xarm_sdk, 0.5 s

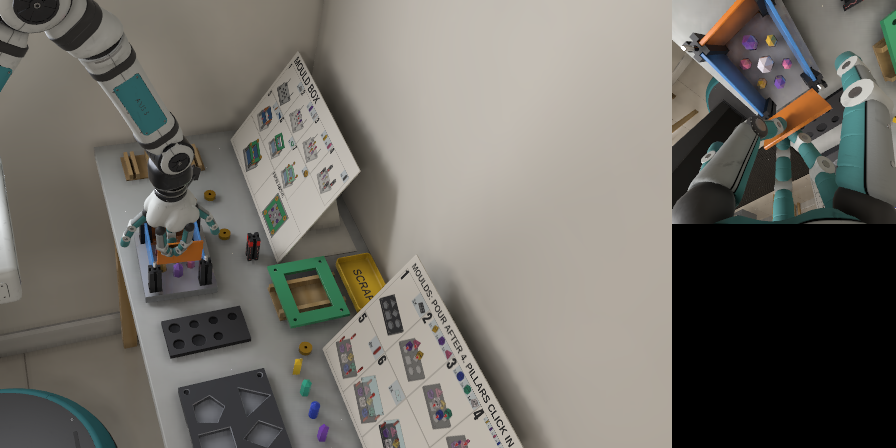R 448 52 144, 2 -3 -100, -8 -100 3, 2, tips 0 -8 147, 89 -29 145, 5 7 149, -7 8 148, -89 -29 145. Base. Camera 204 -952 1335, 36 60 -72, 92 -36 15
arm.set_servo_cartesian([447.7, 51.7, 143.7, 178.4, -1.4, -4.5])
arm.set_gripper_position(12)
arm.move_thumb(0.0, -8.1, 146.7)
arm.move_index(88.7, -29.0, 145.0)
arm.move_middle(5.0, 7.2, 149.3)
arm.move_ring(-6.8, 7.8, 147.7)
arm.move_little(-88.9, -28.6, 145.0)
base.move(0.0, 0.0, 0.0)

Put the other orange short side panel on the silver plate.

arm.set_servo_cartesian([447.8, 52.5, 132.0, 176.6, -3.8, -4.4])
arm.set_gripper_position(0)
arm.move_thumb(-1.0, 4.4, 139.3)
arm.move_index(89.3, -29.3, 145.2)
arm.move_middle(-5.2, -8.5, 138.2)
arm.move_ring(1.9, -2.8, 139.8)
arm.move_little(-89.1, -28.5, 144.9)
base.move(-0.2, -0.2, 0.0)
